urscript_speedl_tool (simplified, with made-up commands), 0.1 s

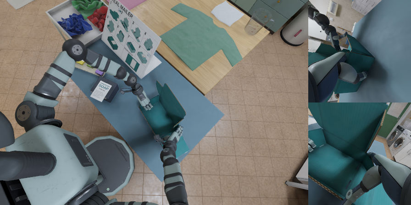R 124 901 137, -32 87 36, 85 10 52, 81, tips 12 -31 90, 17 121 80, 3 131 84, -15 121 82. L 8 936 314, 32 95 3, -46 13 88, 18, tips 14 -29 103, 18 -59 104, 4 -59 105, -11 -61 102. Base. Camera 1814, 5 94 33, 100 -6 0

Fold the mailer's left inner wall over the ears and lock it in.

right: speedl(in_tool([0.003, -0.005, -0.001, 0.00, 0.00, 0.00]), a=5)
right: rq_move(0)
right: set_thumb([0.000, 0.000, 0.000])
right: set_index([0.020, 0.000, 0.011])
right: set_middle([0.000, 0.000, 0.000])
right: set_ring([0.000, 0.000, 0.000])
left: speedl(in_tool([0.003, 0.002, -0.003, 0.00, 0.00, 0.00]), a=5)
left: rq_move(247)
left: set_thumb([0.000, 0.000, 0.000])
left: set_index([0.000, -0.005, 0.012])
left: set_middle([0.000, 0.000, 0.000])
left: set_ring([0.000, 0.000, 0.000])
set_base([0.000, 0.000, 0.00])
